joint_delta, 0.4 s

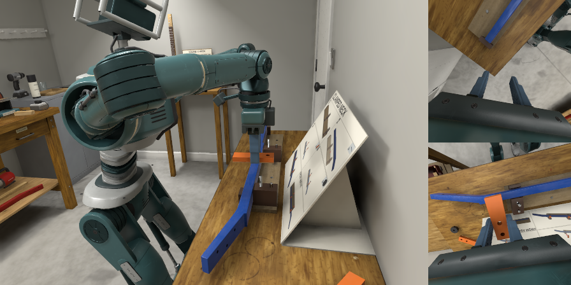R joints 118 47 -107 112 -71 87 64, 412 -190 1059, 0 0 -100, 4 100 0, 29. L joints 80 90 -64 109 -85 104 133, 353 457 1048, 1 -1 -100, -92 -39 0, 46. Torso joints 401. Base. Camera 445 -836 1338, -19 92 -35, 98 17 -7

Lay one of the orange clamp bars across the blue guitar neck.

R461321524427509457604472 L499501499500500499499500 B500500500
